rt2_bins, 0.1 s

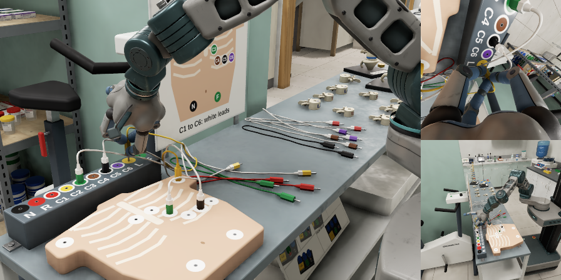R 706 98 107, 55 -20 -81, 75 -30 59, 125, tips 0 -26 161, 9 0 153, 0 118 143, -11 0 154. Base. Camera 35 651 459, 58 -72 -39, -78 -63 0

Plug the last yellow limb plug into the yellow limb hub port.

0 128 128 131 128 128 128 58 128 128 128 128 128 128 128 128 128 128 128 128 128 128 128
